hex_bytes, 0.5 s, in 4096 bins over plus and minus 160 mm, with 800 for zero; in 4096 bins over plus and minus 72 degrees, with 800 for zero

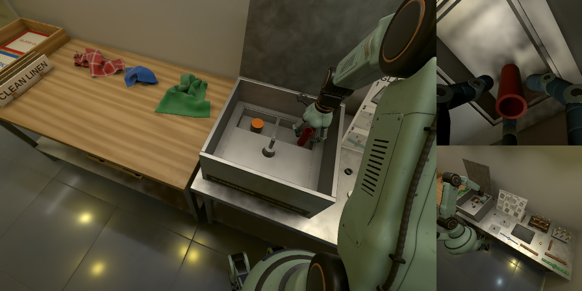R 337 646 456, 0 100 0, 100 0 6, 45, tips 0 -30 146, 27 15 146, -26 15 146. Base. Head -8 58. Camera 736, 0 85 53, 100 0 0

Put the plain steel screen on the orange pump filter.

72A7A24317A78426F5AF28007F4800800800800800800800800800800800800
